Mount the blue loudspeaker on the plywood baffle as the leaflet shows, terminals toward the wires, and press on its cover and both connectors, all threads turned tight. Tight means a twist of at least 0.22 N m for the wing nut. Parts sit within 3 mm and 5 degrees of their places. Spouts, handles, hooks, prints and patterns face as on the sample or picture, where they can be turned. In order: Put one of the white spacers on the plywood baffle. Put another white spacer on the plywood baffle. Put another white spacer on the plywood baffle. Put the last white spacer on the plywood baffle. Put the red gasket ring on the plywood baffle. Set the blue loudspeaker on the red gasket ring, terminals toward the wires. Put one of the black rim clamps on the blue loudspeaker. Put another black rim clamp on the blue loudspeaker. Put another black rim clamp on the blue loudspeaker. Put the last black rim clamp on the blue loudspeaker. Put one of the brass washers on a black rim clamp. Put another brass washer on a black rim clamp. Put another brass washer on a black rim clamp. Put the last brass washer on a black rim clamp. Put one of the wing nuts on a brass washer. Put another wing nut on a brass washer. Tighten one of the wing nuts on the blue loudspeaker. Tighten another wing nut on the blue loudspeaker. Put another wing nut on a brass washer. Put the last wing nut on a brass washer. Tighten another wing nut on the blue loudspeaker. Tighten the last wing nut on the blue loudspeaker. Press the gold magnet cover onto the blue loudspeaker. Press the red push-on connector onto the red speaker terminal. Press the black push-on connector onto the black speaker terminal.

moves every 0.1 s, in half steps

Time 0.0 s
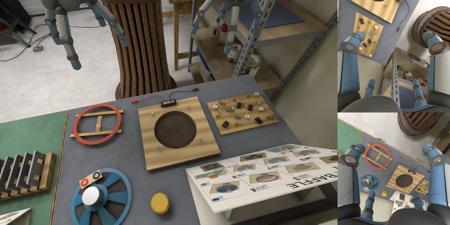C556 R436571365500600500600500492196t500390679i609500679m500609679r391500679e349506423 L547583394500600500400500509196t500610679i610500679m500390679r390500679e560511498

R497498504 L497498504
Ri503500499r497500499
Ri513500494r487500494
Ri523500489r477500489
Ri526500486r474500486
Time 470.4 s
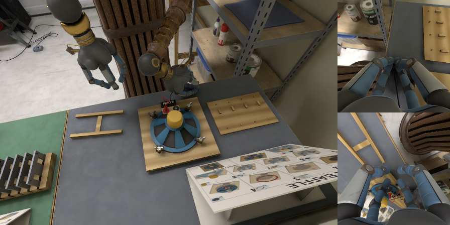C556 R439618367517598496588487547036t500472679i528500679m500528679r473500679e374560459 L524649387566571525572450452005t500511680i512500681m504487682r486503682e514572462

Lr511497494
L502494501496502499500t500494497
L500480492487504496500t500494497i491500496m496511495
L497472482477506493500
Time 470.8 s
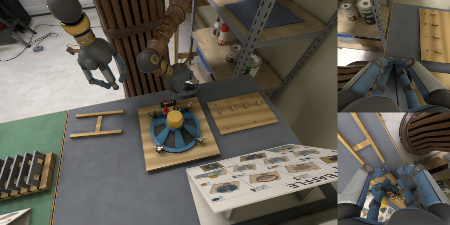C556 R439618367517598496588487547036t500472679i528500679m500528679r473500679e374560459 L524646385568571519570446454005t500511680i512500681m504486682r486503681e514572464

L495470474467508490500i492500496r510497495
L495478469460510486500t500495497m496511494
L495490469458510485500i492499496r510497495
L496498472464510489500
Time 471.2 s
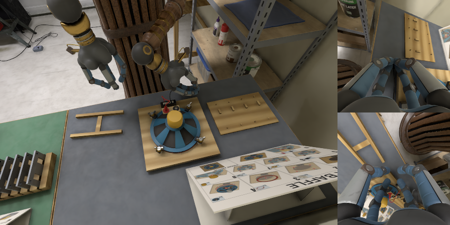C556 R439618367517598496588487547036t500472679i528500679m500528679r473500679e374560459 L523643377575566495562428467005t500511680i511500681m504486682r486503681e514572472

L496502478471508491500
L498504485481506494500
L500508492i493499496r509496495
L501510496
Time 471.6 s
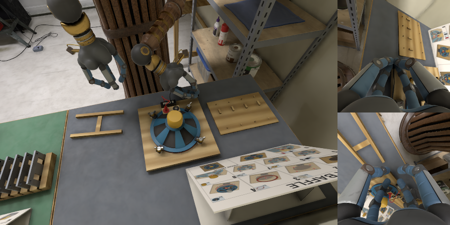C556 R439618367517598496588487547036t500472679i528500679m500528679r473500679e374560459 L523644373576563485558423474005t500510680i511500681m503486682r486503681e514572474

L501508498t500496497m496511494
L500506500t500497497i494499496m496509494r508497495
Lt500502499i500499498m495503497r503496497
L502504501t500508499i507499498m495495497r496496498
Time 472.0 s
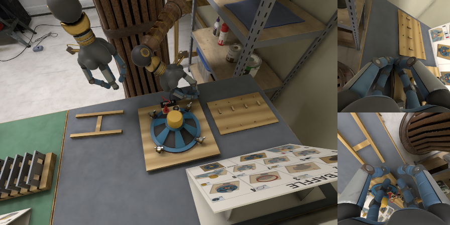C556 R439618367517598496588487547036t500472679i528500679m500528679r473500679e374560459 L523645373577562485558423474007t500512679i513500680m504486680r486504680e514572473

Lt500509499i510499499m495492498r493495498
Lt500508500m495492499r493495499
Li505500501m495493501
Lt500501501r496495501
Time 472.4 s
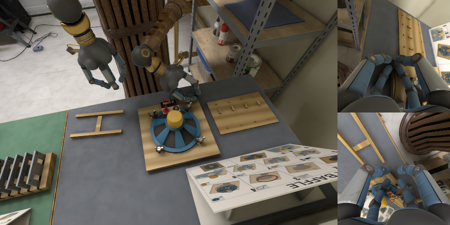C556 R439618367517598496588487547036t500472679i528500679m500528679r473500679e374560459 L523645373576563485558423474024t500521678i521499679m498478679r479500678e514572473

L499500502m500500501r499497500
L502502501t500499500i499500500m502502500
L502504501r500498501
Lt500495500i495501500m501505500r503499501
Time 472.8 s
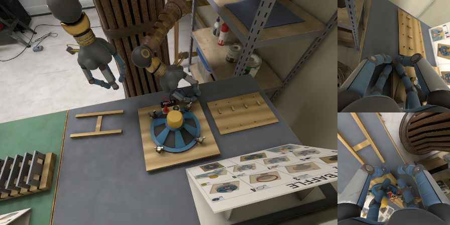C556 R439618367517598496588487547036t500472679i528500679m500528679r473500679e374560459 L523646372576563484558423474022t500520679i521499679m500479679r480501678e514572472

Li495501500m500506500
Lt500495500i494500500m500506500r503499501
Lt500495500i494500499m500507499r504499500
Lt500495500i494500499m500507499r505498500
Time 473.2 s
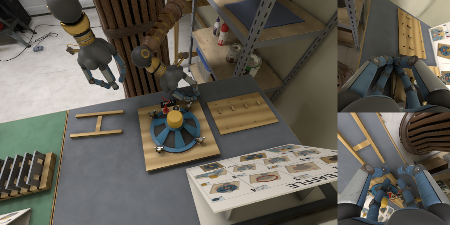C556 R439618367517598496588487547036t500472679i528500679m500528679r473500679e374560459 L523646372576563484558423474009t500514679i514500679m500486679r484502679e514572472

Lt500495500i494500500m500506499r505498500
Lt500498499i498500499m500503498r502498499
Lt500493496i491500495m500510495r508498496
Lt500489494i485500491m500516491r514498492
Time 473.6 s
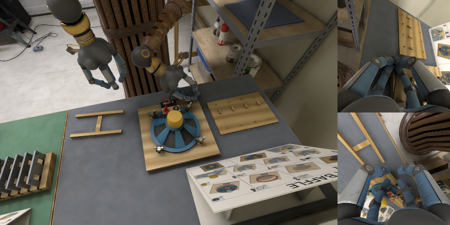C556 R439618367517598496588487547036t500472679i528500679m500528679r473500679e374560459 L523646372576563484558423474005t500512679i512500679m500487679r486502679e514572472

Lt500487493i483500490m500518490r517498491
hold
hold
hold
hold
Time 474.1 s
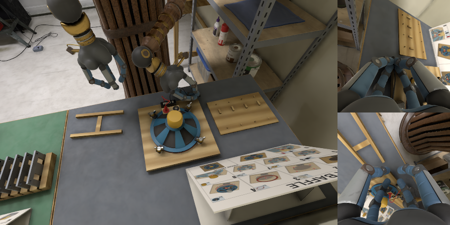C556 R439618367517598496588487547036t500472679i528500679m500528679r473500679e374560459 L523646372576563485558423474004t500511679i512500679m501488679r487502678e514572472

L499488502
L500476500501502504500
L498470499503502509500
L494468498504504514500
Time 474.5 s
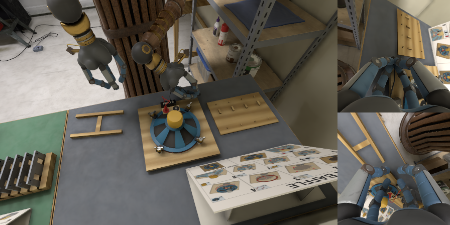C556 R439618367517598496588487547036t500472679i528500679m500528679r473500679e374560459 L522642372574566485561425472004t500511679i511500679m501488679r487501679e514572474

L490466493506508523500
L487464488509512532500
L485464487512516537500
L484464485513518541500
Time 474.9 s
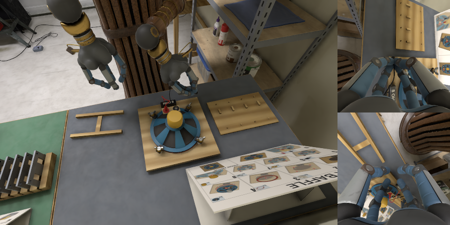C556 R439618367517598496588487547036t500472679i528500679m500528679r473500679e374560459 L519635369555582484573443461004t500511679i511500679m501488679r487501679e514572479

L482464482509518545500
L483466480509520547500
L484468478507520546500
L482472476505520545500
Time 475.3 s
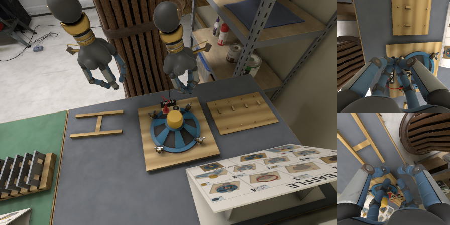C556 R439618367517598496588487547036t500472679i528500679m500528679r473500679e374560459 L513628365522596484580473447004t500511679i511500679m501488679r487501679e514572478

L483476472503522545500
L485480466501522544500
L486486462501520546500
L486490458499520546500
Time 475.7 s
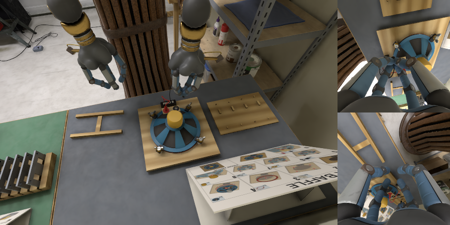C556 R439618367517598496588487547036t500472679i528500679m500528679r473500679e374560459 L508623357485598485575501433004t500511679i511500679m501488679r487501679e516572470

L486492456497520543500
L489498461497516539500
L493504475496510526500
L497510489498506514500
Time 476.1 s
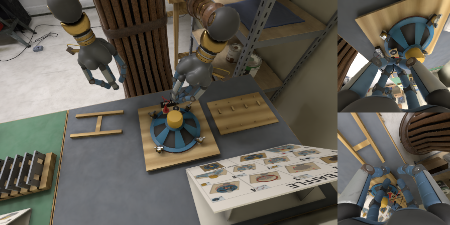C556 R439618367517598496588487547036t500472679i528500679m500528679r473500679e374560459 L505622348458590487563518424004t500511679i511500679m501488679r487501679e519572460

L497510495498504508500
L499506498498500506500
hold
hold
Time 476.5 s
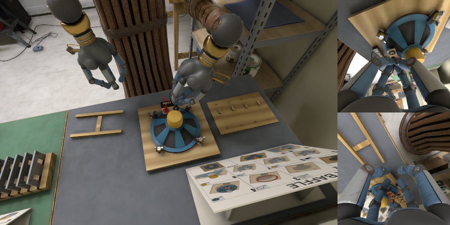C556 R439618367517598496588487547036t500472679i528500679m500528679r473500679e374560459 L504624347454588486561520423004t500511679i511500679m501488679r487501679e520572459

hold
hold
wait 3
L498504501505498497500
L494508498509496497500
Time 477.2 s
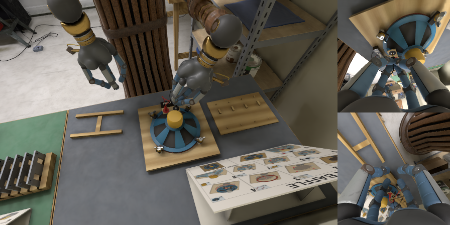C556 R439618367517598496588487547036t500472679i528500679m500528679r473500679e374560459 L504625347455588488562521425004t500511679i511500679m501488679r487501679e520572459

L496508499507498498500
L498508501504500499500
L498508501
L499508502
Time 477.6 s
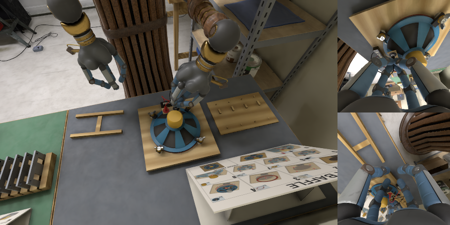C556 R439618367517598496588487547036t500472679i528500679m500528679r473500679e374560459 L503627347456589491563523426004t500511679i511500679m501488679r487501679e520571456

hold
hold
L499502502
hold
